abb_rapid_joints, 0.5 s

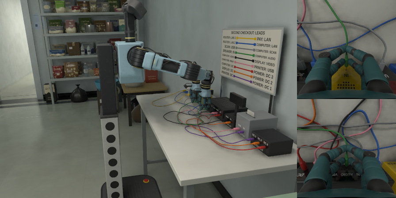R joints 74 17 -93 69 80 -79 -37, 519 -64 46, -5 0 -100, 0 100 0, 0, tips 19 -4 129, 19 6 130, -19 10 131, -19 -10 131. L joints 70 24 -87 73 76 -81 -40, 521 108 45, -5 -1 -100, 0 100 -1, 0, tips 18 4 130, 19 -5 131, -19 -10 130, -19 10 130. Torso joints 769. Base. Camera -106 -1443 560, 17 94 -29, 98 -19 -3
T_ROB_R: MoveAbsJ [73.8,16.5,-93.1,68.6,80.4,-78.7,-36.8], vmax, fine, tool0;
T_ROB_R: g_MoveTo 0.0;
T_ROB_R: Set_thumb [18.7,-3.5,129.3];
T_ROB_R: Set_index [18.6,5.6,130.3];
T_ROB_R: Set_middle [-18.6,10.3,130.8];
T_ROB_R: Set_ring [-18.6,-9.6,131.0];
T_ROB_L: MoveAbsJ [69.8,23.6,-87.1,72.7,76.0,-81.1,-40.0], vmax, fine, tool0;
T_ROB_L: g_MoveTo 0.0;
T_ROB_L: Set_thumb [18.4,4.2,130.1];
T_ROB_L: Set_index [18.6,-4.9,131.2];
T_ROB_L: Set_middle [-18.6,-9.9,130.2];
T_ROB_L: Set_ring [-18.6,10.0,130.2];
Set_torso [769.4];
Set_base [0.0,0.0,0.0];

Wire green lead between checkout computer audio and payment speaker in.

T_ROB_R: MoveAbsJ [73.7,15.5,-92.8,66.3,80.5,-78.6,-38.0], vmax, fine, tool0;
T_ROB_R: Set_thumb [18.6,23.8,109.2];
T_ROB_R: Set_index [18.6,-34.7,93.5];
T_ROB_R: Set_middle [-18.6,-33.2,94.3];
T_ROB_R: Set_ring [-18.6,33.9,94.3];
T_ROB_L: MoveAbsJ [70.0,22.5,-86.9,70.4,76.1,-80.9,-41.2], vmax, fine, tool0;
T_ROB_L: g_MoveTo 0.4;
T_ROB_L: Set_thumb [18.2,-25.8,108.0];
T_ROB_L: Set_index [18.6,37.1,92.2];
T_ROB_L: Set_middle [-18.6,31.5,95.9];
T_ROB_L: Set_ring [-18.6,-31.4,95.6];
Set_base [-0.2,0.0,0.0];
